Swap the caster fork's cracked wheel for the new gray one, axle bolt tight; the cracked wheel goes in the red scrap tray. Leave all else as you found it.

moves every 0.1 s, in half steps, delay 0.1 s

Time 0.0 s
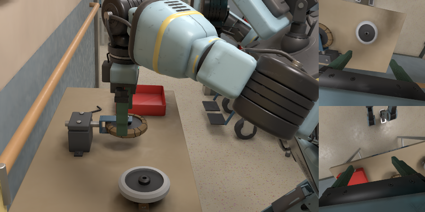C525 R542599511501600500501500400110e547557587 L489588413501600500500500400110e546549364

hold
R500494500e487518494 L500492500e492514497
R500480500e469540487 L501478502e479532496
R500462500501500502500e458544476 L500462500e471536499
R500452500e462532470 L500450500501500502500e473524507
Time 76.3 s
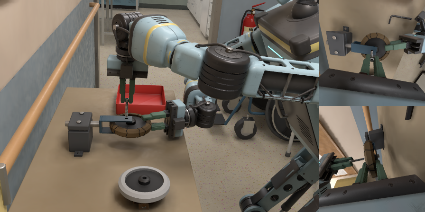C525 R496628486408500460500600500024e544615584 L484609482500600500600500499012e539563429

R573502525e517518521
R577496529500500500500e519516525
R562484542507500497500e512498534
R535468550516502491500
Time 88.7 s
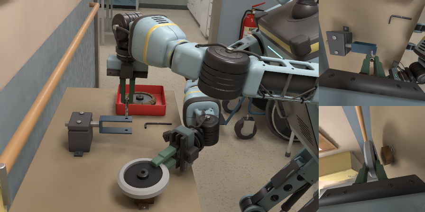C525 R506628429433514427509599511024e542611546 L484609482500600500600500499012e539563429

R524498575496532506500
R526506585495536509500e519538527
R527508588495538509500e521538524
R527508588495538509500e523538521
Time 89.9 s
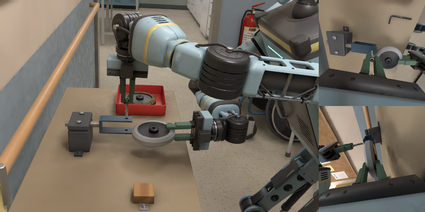C525 R511628475402500479500600500024e549625562 L484609482500600500600500499012e539563429

R465498514e492490516
R481498507
hold
hold
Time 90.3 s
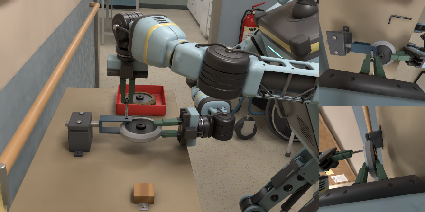C525 R503628478402500479500600500024e547623566 L484609482500600500600500499012e539563429

hold
R500500500
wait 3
R494494502500500504500
R489492504500500506500
R482492509
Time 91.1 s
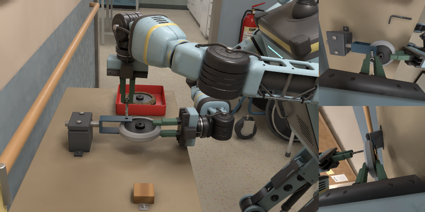C525 R502628478402499480499600500024e547623566 L484609482500600500600500499012e539563429

R480494510499500503500
R476496510
R470498512
R459496516
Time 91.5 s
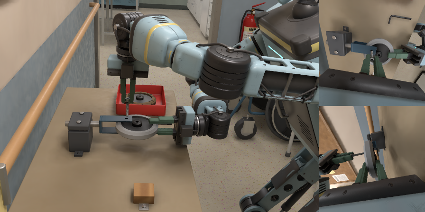C525 R500627480402498478498600500024e547622569 L484609482500600500600500499012e539563429

R454496514
R451496513
R455494507
hold
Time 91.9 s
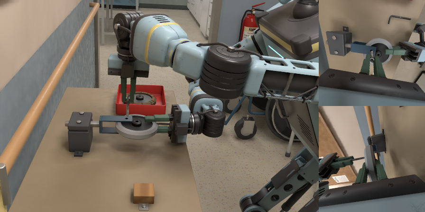C525 R496628483402497478497600499024e546622572 L484608482500600500600500499012e539563429

R470496501
hold
hold
hold
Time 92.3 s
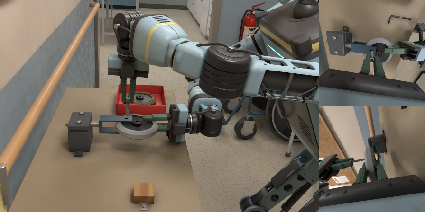C525 R495628484402497479497600499024e546621572 L484608482500600500600500499012e539563429

hold
hold
R484496498e491490495
R493496499
R502498499500506500500
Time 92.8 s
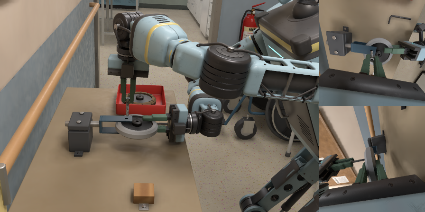C525 R495628484402497479497600500024e546621572 L484609482500600500600500499012e539563429

R509498501500510500500
R512500504500514500500
R512502504500518500500
R508502503500518500500
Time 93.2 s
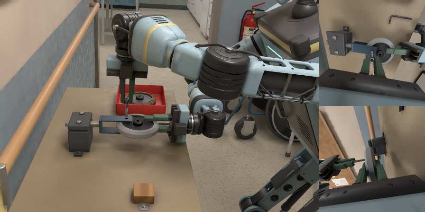C525 R497627484401498485498600500024e546622569 L484609482500600500600500499012e539563429

R507502501498518501500
R505502502498514501500
R504500500500508500500
R501500502500504500500
